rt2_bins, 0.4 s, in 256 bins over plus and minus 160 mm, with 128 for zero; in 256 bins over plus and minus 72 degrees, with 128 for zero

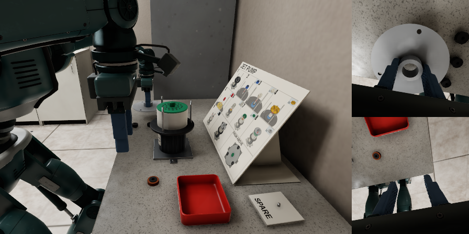R 392 -266 217, 0 1 -100, 1 -100 -1, 50. L 396 330 70, 0 0 -100, 1 -100 0, 41. Base. Camera 462 -614 404, 6 92 -40, 100 -6 0

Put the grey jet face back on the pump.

0 128 128 128 128 128 128 139 138 97 193 128 128 128 173 128 128 128
